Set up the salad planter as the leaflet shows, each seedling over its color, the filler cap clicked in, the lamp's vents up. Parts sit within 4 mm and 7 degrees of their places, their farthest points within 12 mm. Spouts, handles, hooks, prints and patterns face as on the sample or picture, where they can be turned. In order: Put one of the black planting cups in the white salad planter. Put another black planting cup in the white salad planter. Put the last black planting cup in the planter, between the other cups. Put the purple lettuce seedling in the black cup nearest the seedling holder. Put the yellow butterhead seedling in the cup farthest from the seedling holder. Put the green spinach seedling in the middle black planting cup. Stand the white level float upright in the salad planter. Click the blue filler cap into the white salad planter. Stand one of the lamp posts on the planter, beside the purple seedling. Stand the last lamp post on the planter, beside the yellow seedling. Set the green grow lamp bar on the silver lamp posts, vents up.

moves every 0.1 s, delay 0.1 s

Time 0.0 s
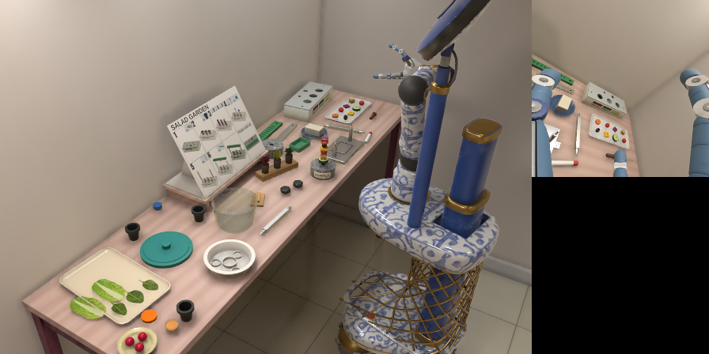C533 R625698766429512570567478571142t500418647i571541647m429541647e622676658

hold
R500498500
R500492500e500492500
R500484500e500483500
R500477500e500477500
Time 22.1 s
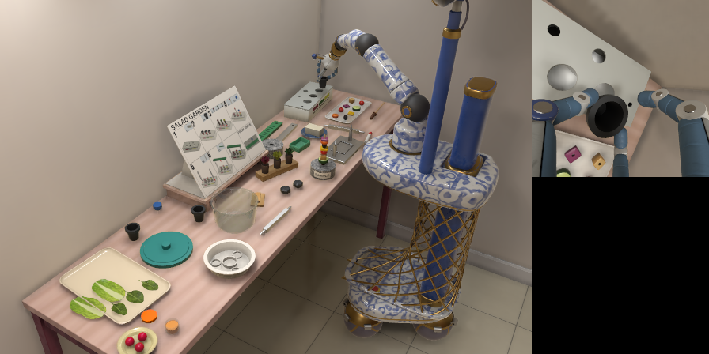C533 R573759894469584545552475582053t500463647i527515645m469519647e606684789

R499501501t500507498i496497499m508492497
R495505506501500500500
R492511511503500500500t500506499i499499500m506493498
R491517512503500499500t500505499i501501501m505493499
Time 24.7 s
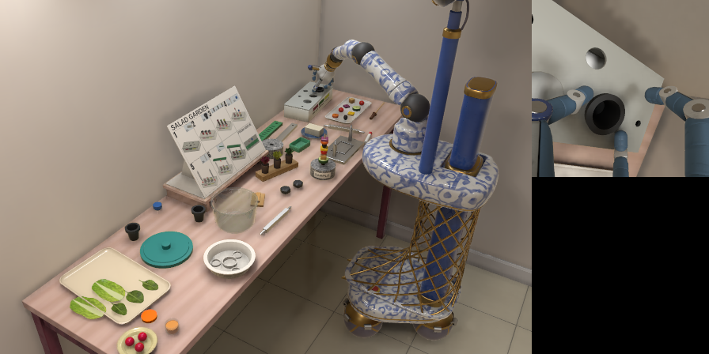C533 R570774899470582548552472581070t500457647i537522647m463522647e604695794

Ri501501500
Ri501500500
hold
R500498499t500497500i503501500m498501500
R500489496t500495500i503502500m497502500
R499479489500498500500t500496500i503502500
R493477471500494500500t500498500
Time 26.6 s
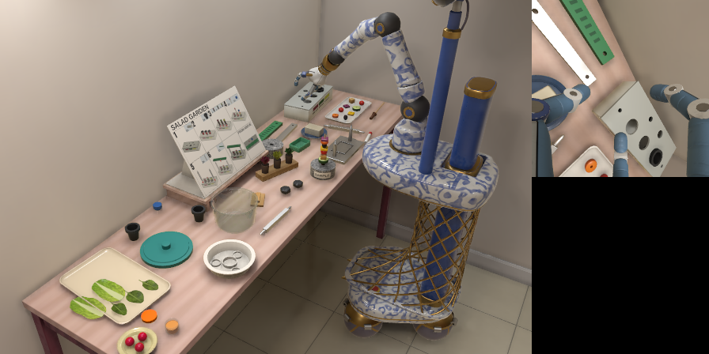C533 R544750823446579529504468595078t500453647i541523647m460524647e619651755

R479485437500487502500
R478485437500488502500
R478485437499489502500
R478485438499491501500
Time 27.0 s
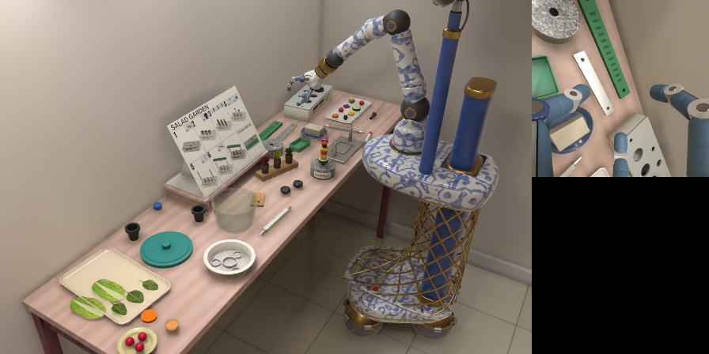C533 R535744797440577520489467594078t500453647i541523647m460524647e624647745

R478485438500493501500
R478485437500495500500
R478485438
R478485438
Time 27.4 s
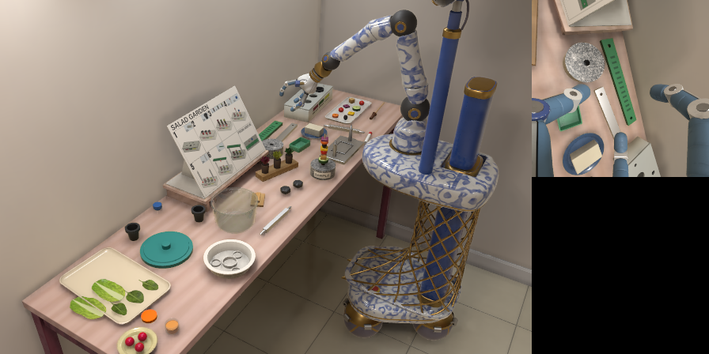C533 R526738771438577516482467593078t500453647i541523647m460524647e627645734

R477484437
R478484437
R479485439
R483488450
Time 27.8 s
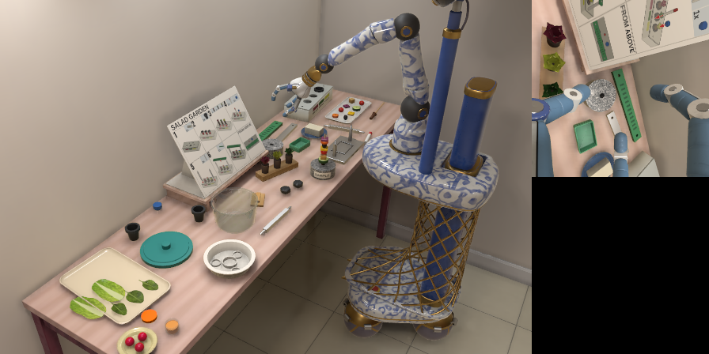C533 R516732745438577515482467593078t500453647i541523647m460524647e626645724

R488492464e496503481
R494496481
R498498492500499501500
R500500499
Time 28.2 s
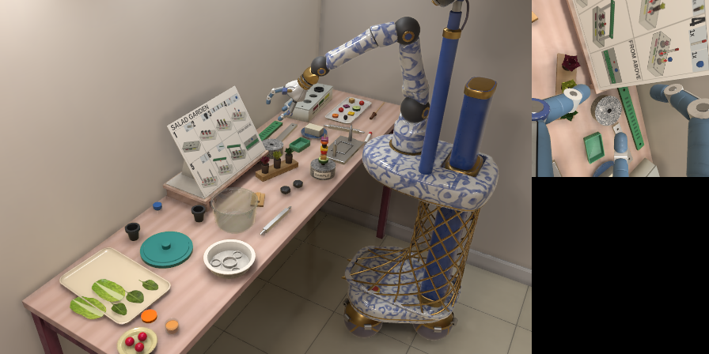C533 R513730735438577515482467593078t500453647i541523647m460524647e625646719

hold
hold
B501504500
B502510500
B504518500
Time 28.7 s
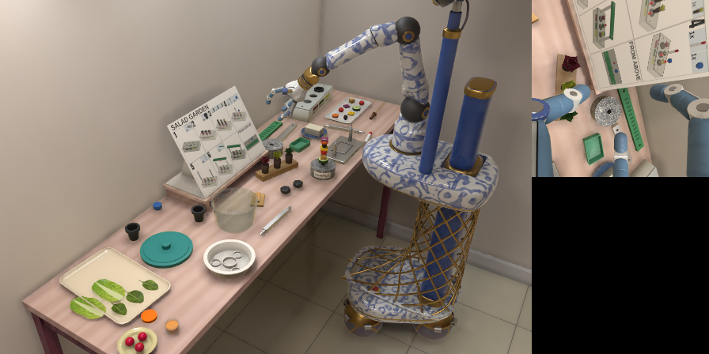C533 R513730735437576515482467593078t500453647i541523647m460524647e624646718

B505525500
B507532500
B508538500
B510543501
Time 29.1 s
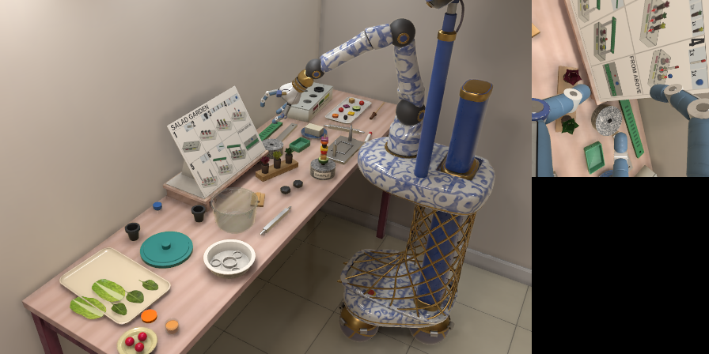C533 R505730727437577515482467593078t500453647i541523647m460524647e615646709

B511548501
B512552500
B512555500
B513558500
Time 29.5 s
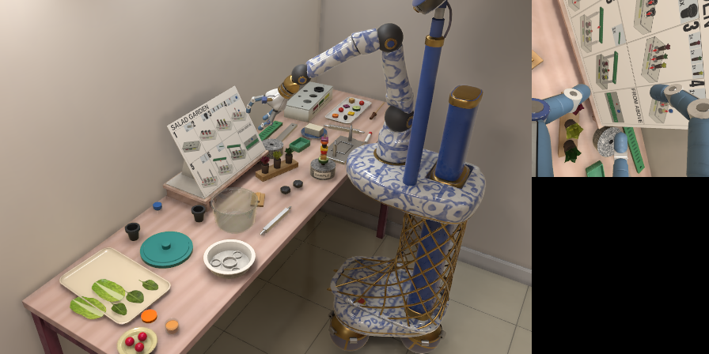C533 R490730712437577515482467593078t500453647i541523647m460524647e600646693

B513559501
B513560500
B513559500
B512557500
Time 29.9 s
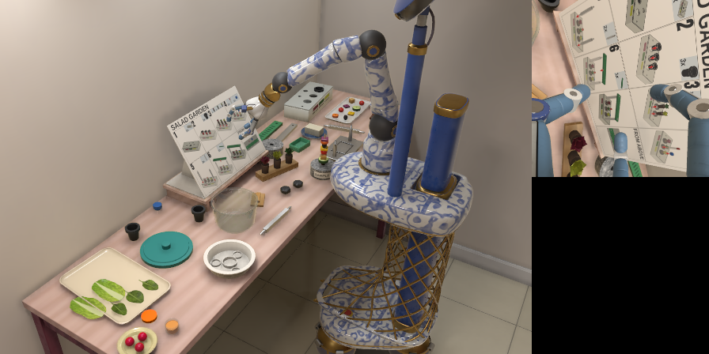C533 R472730694437577515482467593078t500453647i541523647m460524647e582646675

B512554501
B511550501
B510546500
B509541500
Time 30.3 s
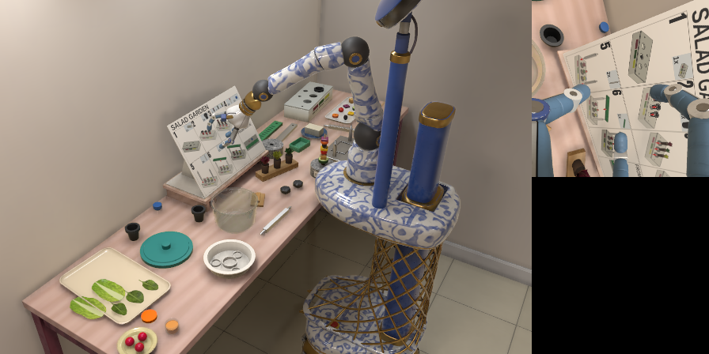C533 R456730678437577515481467593078t500453647i541523647m460524647e566646660

B508536500
B507529500
B505522500
B503515500
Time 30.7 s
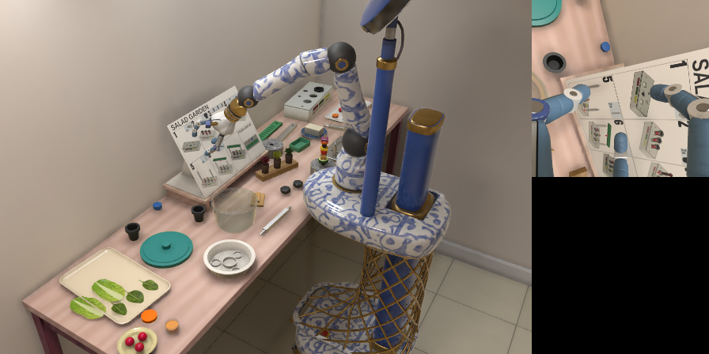C533 R446730668437577515481467593078t500453647i541523647m460524647e557646651

B501508500
hold
hold
hold
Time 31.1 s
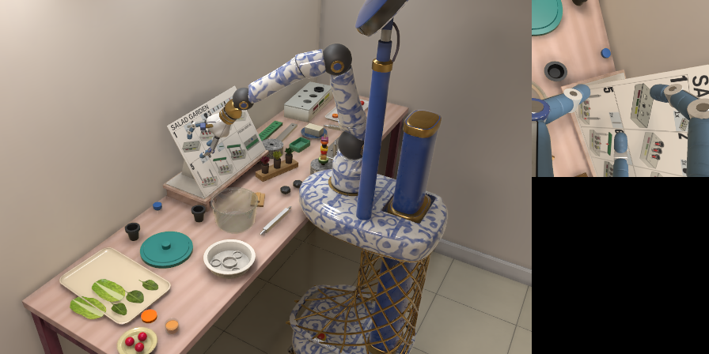C533 R444730666437577515481467593078t500453647i541523647m460524647e556646649

hold
hold
hold
R492500494500497500500
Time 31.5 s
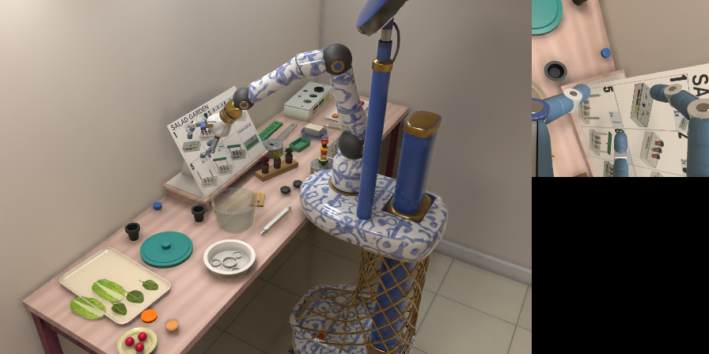C533 R444730666437577515481467593078t500453647i541523647m460524647e556646649

R481500486499494500500
R468500477499491501500
R460500470499488501500
R455500465498486502500
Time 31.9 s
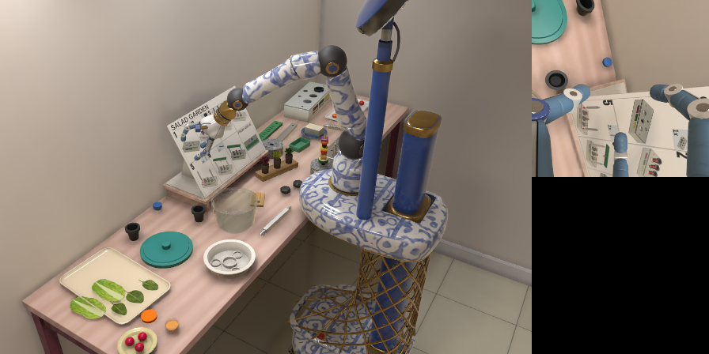C533 R434730658436576508473467591078t500453647i541523647m460524647e547649648

R454501462498485502500
R455501460498484503500
R456505459498484504500
R459516463498484505500
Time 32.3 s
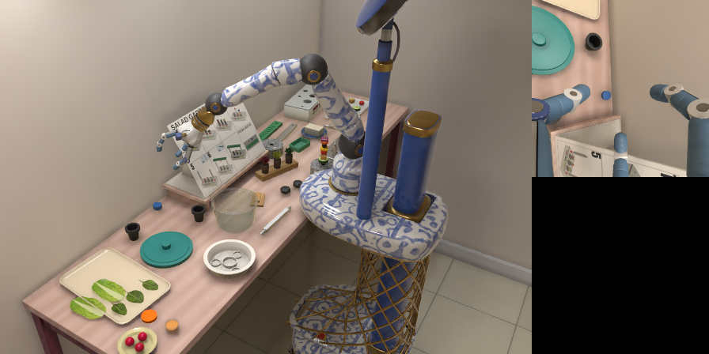C533 R416730642434575493455468583078t500453647i541523647m460524647e531657649

R462529468498484505500
R466541475498484505500
R469548481497485506500
R471552485497485506500
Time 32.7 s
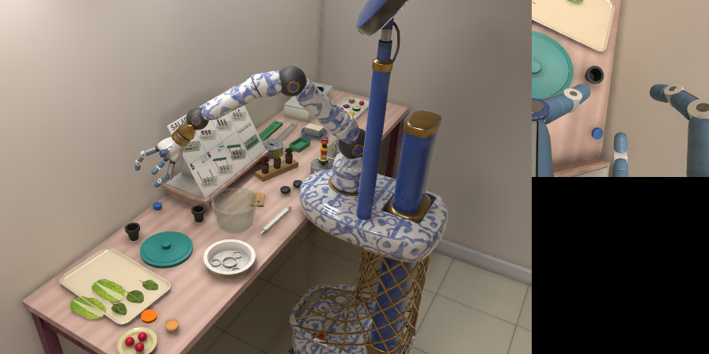C533 R400743629433571477440467572078t500453647i541523647m460524647e515671656

R472552486498485506500
R473551485498486507500
R475549485498487507500
R480539489498490506500
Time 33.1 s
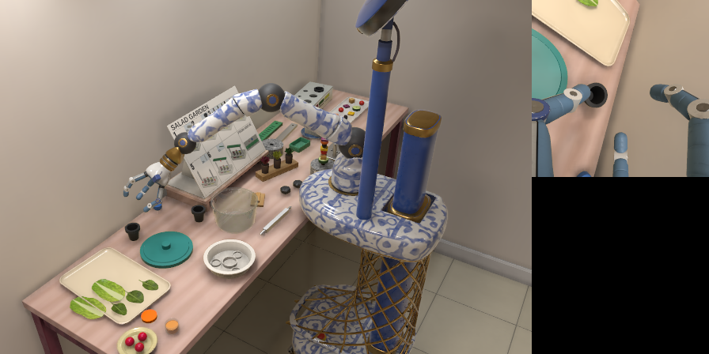C533 R389765622434565462429463560078t500453647i541523647m460524647e501693665

R485528493499493504500
R493514496499496503500
R498505498
hold
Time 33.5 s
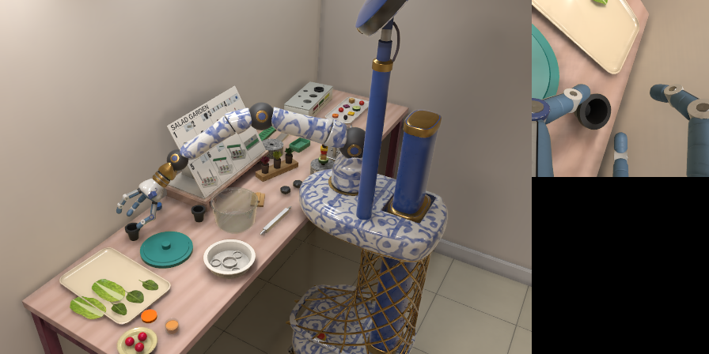C533 R384774620435561456426460554078t500453647i541523647m460524647e497704667

hold
R499510499
R498518499
R497521498
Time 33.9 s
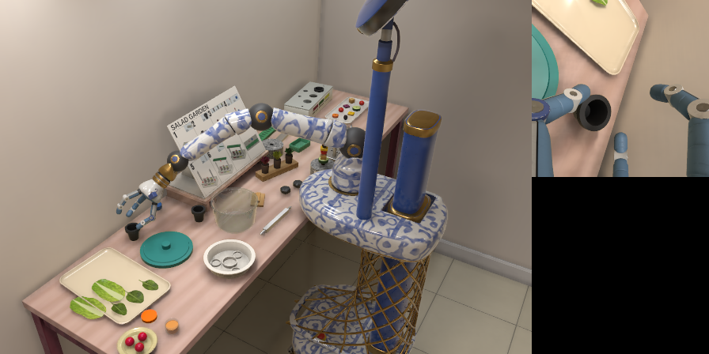C533 R384777619435561455426460554078t500453647i541523647m460524647e496708667

R497517498
R498510498
hold
R500500500
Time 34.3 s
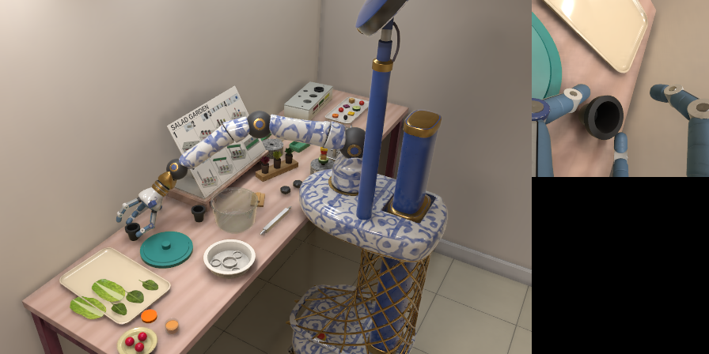C533 R382783619435561455426460554078t500453647i541523647m460524647e495712666

hold
Rt500503500i498499500m502498500
Rt500508500i493496500m507495500
Rt500512500i490494500m510494500
Rt500503499i495497499m504497499
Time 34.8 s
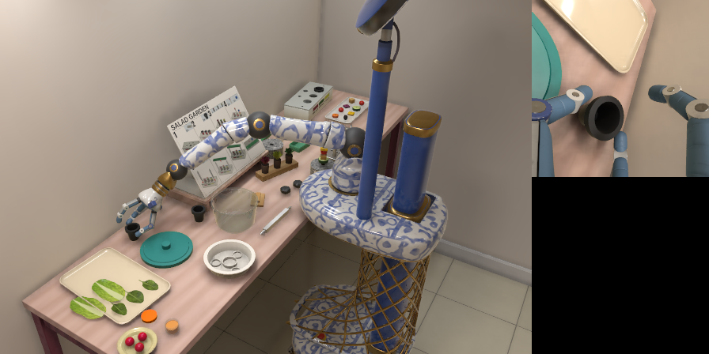C533 R382783619435561455426460554065t500459647i536521647m465520647e495712666

Rt500501500i499499500m502499500
Rt500504500i497498500m503498500
Rt500505500i495497500m505497499
Rt500508499i491495498m510495498
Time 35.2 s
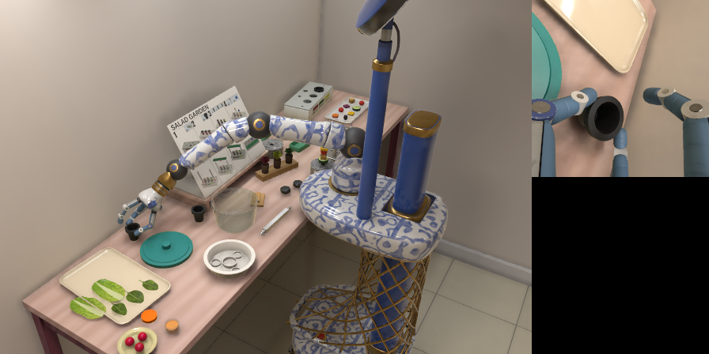C533 R382783619435561455426460554057t500463647i531518647m468519647e495712666

Rt500509498i489494497m512492496
Ri492496497
Rt500509498i495497499m508491497
Rt500506499i501500501m504491499
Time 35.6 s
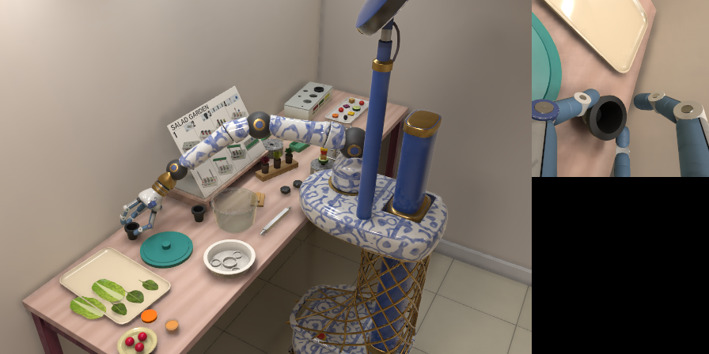C533 R382783619435561455426460554047t500464647i522513644m473520646e495712666

Rt500505499i503502502m502492499
R501498500t500503500i505503502m500494500
R502488500t500503499i505503501
R507476500t500503499m501496499
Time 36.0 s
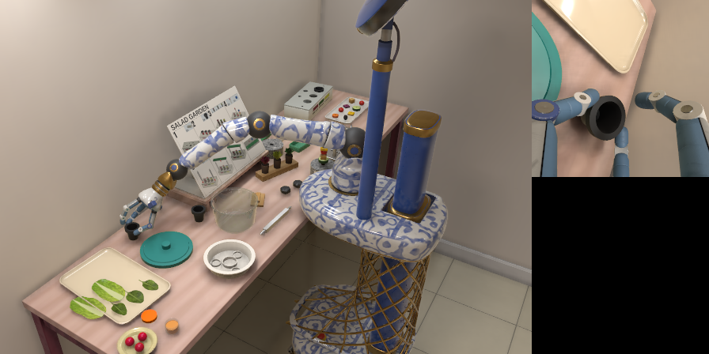C533 R383781619435561455426460554052t500463647i526515646m470519647e496710667

R521463498t500503499i503502500
R537455497m502497499
R546451498500500499500m503496499
R549452500t500505499i497498500m506494499
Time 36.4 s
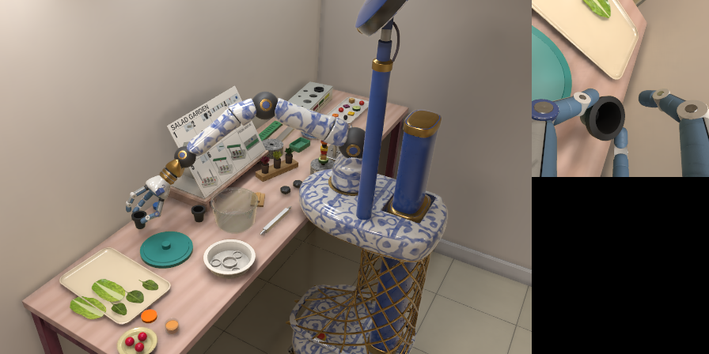C533 R395764618434561456426460555054t500464647i528517646m469519647e504689672

R550455506500502499500t500506499i496497499m507493498
R551460516500505499500i496497499m507493498
R551470530500508498500i498499499m506494498
R548481542500510498500t500504499i501501501m504494499
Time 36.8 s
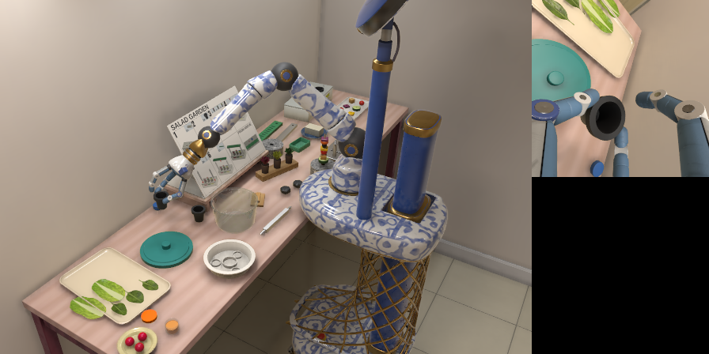C533 R416748625431561461430461560050t500464647i525514645m470519647e521667679

R543490550500512498500i502502501m502495499
R540496555500514498500t500503499i503502501m502496499
R538499557500515498500i503502500m502496499
R538500558500515499500t500502499
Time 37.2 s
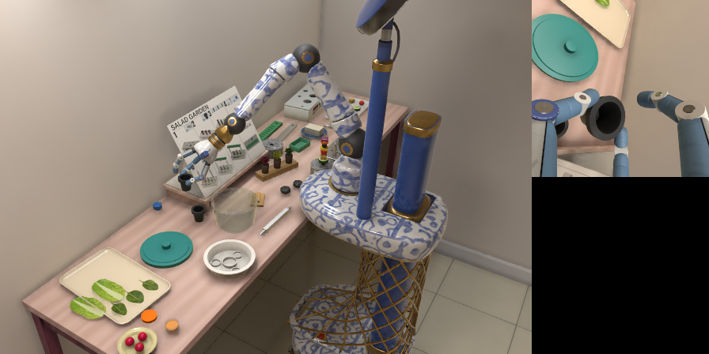C533 R433745647426563474442462572053t500464647i527516646m469519647e539657687

R538500558500515499500
R537500558499515498500t500504500i498499500m505494499
R537500557499515498500t500507499i495497499m508493498
R537500558500515499500t500509498i493496498m510492497
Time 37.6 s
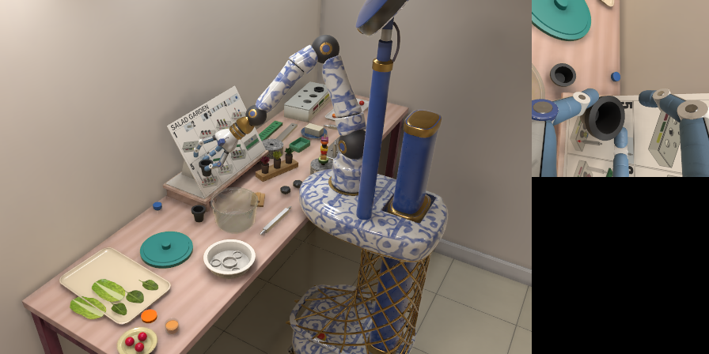C533 R448746671424564489458463583052t500463647i527516646m470518647e555652693

R538500558500515499500t500508498i496497499m508493497
R537500558500515499500t500506499i500499500m504493498
R537499558500516499500t500504499i503502501m502493499
R537499558499516500500t500503499i504503501m501494499
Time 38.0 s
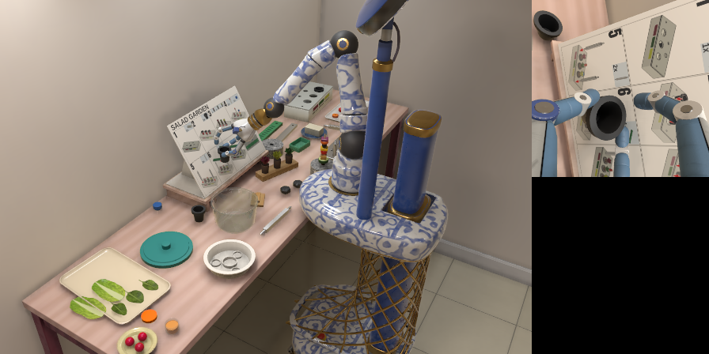C533 R464746695424564506476464590049t500464647i524513645m471519647e571650694

R537500558499516500500i504503501m501495499
R537500558500515499500t500503499m502496499
R536499557500515499500i502501501
R536499557500516499500t500504499i499499500m505495499
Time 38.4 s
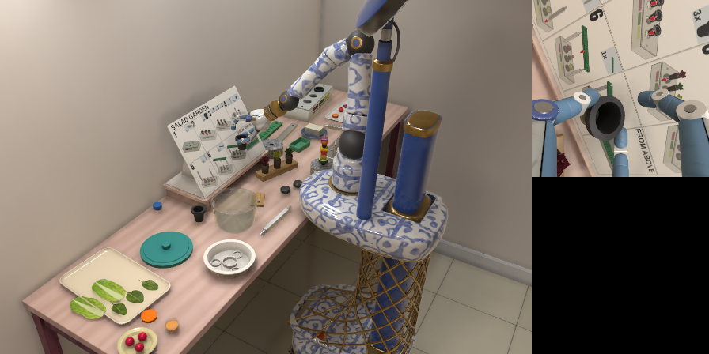C533 R479746719427565521496465593053t500463647i528516646m469519647e584650695

R537500558500516500500t500506499i498498499m506494498
R537500558500516500500i497498499
R536500557500516500500
R536500557500516499500t500504499i500501500m504494498
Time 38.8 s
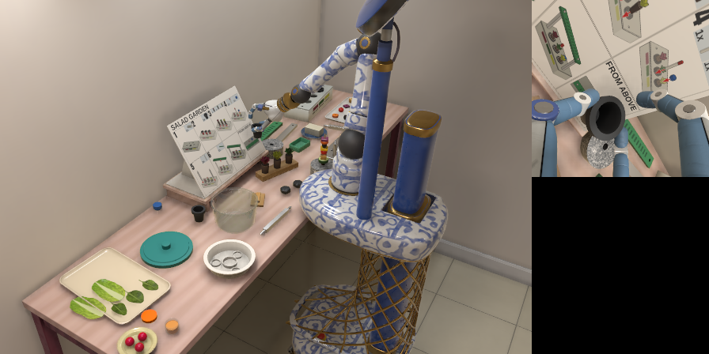C533 R495746743433565536516465592051t500464647i525514645m470519647e592651695

R535501558500515499500i502501500m503495499
R535502559500515500500t500503500i503502501
R533503559500516500500m502496500
R532504559500516500500t500504499i501500500m503495499
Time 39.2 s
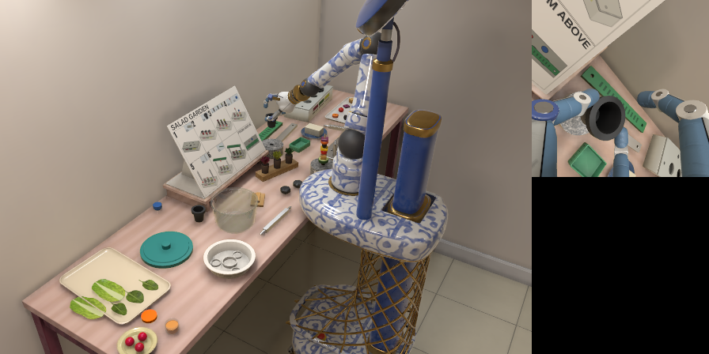C533 R510747768443565549536466587053t500463647i528516646m469519647e594653698

R530505560500516500500
R530507561500516499500t500503499m503496499
R528508561500516499500i501501500
R527508560501516500500i500500501m504495499
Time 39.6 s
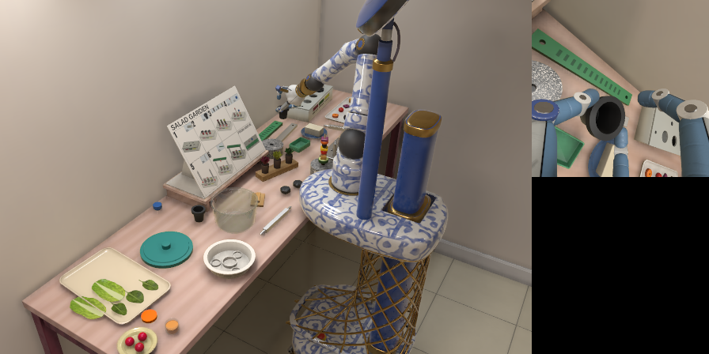C533 R523749793455566560554467577053t500464647i528516645m469519647e590657706

R528508561501516500500t500504499i499500500
R529508562500516500500t500505499i498499500m505494498
R528508562500516500500
R528508561501516499500t500504499i499500500m504494499
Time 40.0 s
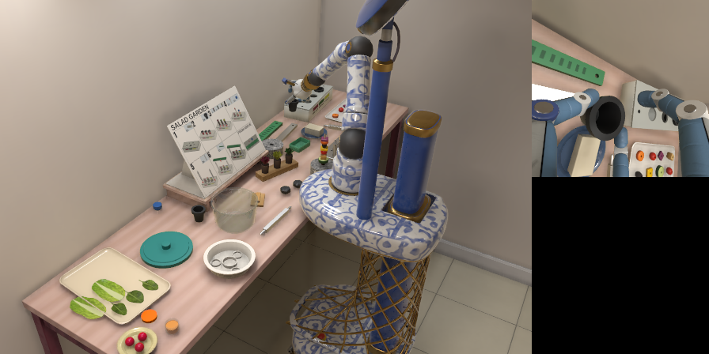C533 R535753819468566568570468564052t500464647i527515646m470519647e582663716

R528508561501516499500m503495499
R527508561501516500500t500503499i501501500
R527508561501516500500i502501500m503496499
R525507558502515500500m502496499
